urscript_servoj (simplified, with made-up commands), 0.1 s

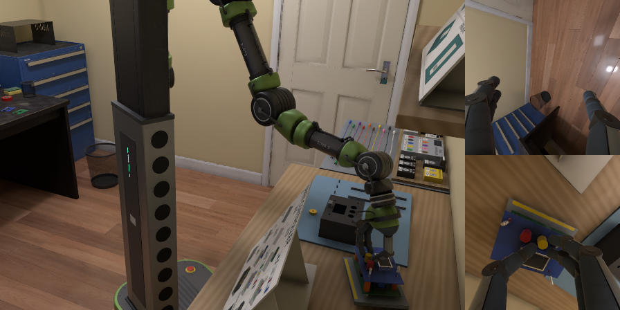R joints 83 25 60 -14 -53 -157, 127 -798 945, -1 9 -100, 20 98 9, 15, tips 0 -17 145, 12 18 147, -12 12 146. L joints 81 -1 88 0 -83 -46, 217 647 918, 54 41 -74, -62 -40 -67, 126, tips 0 75 145, 12 -74 147, -12 -74 147. Torso joints 822. Base. Camera -723 -1295 1620, 56 72 -41, 80 -60 3
right: servoj([1.4535, 0.4403, 1.0457, -0.2508, -0.9193, -2.7407])
right: rq_move(225)
right: set_thumb([0.000, -0.017, 0.145])
right: set_index([0.012, 0.018, 0.147])
right: set_middle([-0.012, 0.012, 0.146])
left: servoj([1.4057, -0.0226, 1.5325, 0.0014, -1.4517, -0.8013])
left: rq_move(0)
left: set_thumb([0.000, 0.075, 0.145])
left: set_index([0.012, -0.074, 0.147])
left: set_middle([-0.012, -0.074, 0.147])
set_torso([0.822])
set_base([0.000, 0.000, 0.0000])

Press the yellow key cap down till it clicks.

right: servoj([1.4528, 0.4324, 1.0735, -0.2475, -0.9388, -2.7461])
right: rq_move(183)
right: set_thumb([0.000, -0.030, 0.146])
right: set_index([0.012, 0.029, 0.147])
right: set_middle([-0.012, 0.028, 0.147])
set_base([0.000, 0.000, 0.0001])
